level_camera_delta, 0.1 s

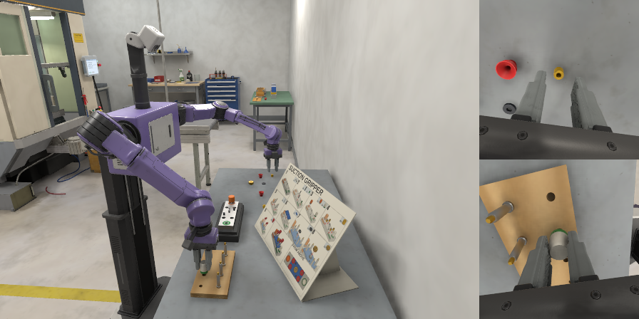R -126 634 799, 0 100 0, -99 0 12, 24. L 173 643 1621, 0 100 0, 99 0 17, 34. Base. Camera 689, -1 34 94, 100 2 0

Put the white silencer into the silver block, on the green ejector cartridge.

R506474522500494500488 L500500500500500500500 B500500500
